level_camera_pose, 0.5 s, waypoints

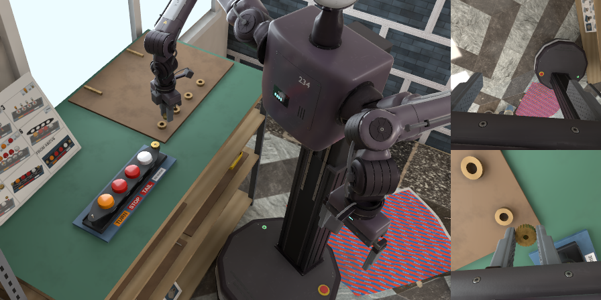R -137 1151 1209, 1 100 0, 62 0 -78, 26. L 283 838 533, 0 100 0, -61 0 79, 110. Base. Camera 1247, 4 74 68, 100 -5 0
R466788552501600500562500422026 L571710383500600500439500579110 B500500500

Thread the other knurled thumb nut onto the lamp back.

R453786525500600500593500463020
